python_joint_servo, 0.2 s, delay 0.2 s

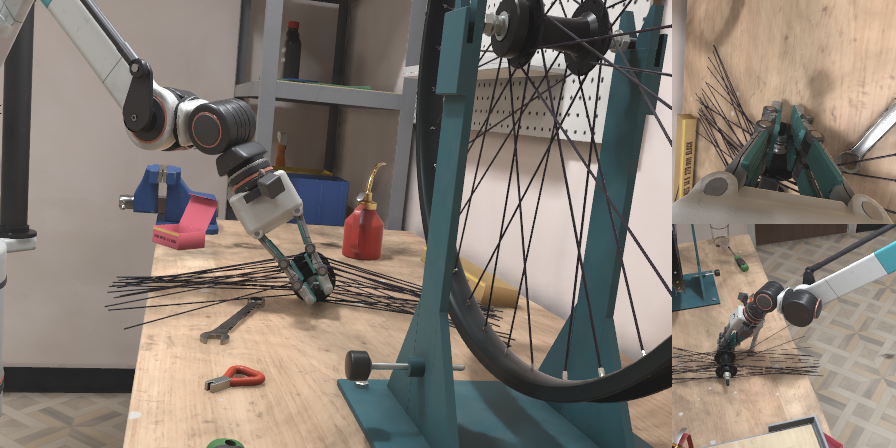R joints -7 32 131 10 54 -123, 780 127 41, 56 20 -80, -63 -53 -57, 14. Torso joints 18. Camera 1302 -673 275, -52 84 -15, 84 54 10
arm.servo_j([-0.123, 0.563, 2.290, 0.167, 0.950, -2.142])
arm.gripper.move(0.014)
torso.move(0.018)

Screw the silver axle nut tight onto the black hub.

arm.servo_j([-0.253, 0.825, 1.935, -0.244, 1.588, -2.026])
arm.gripper.move(0.000)
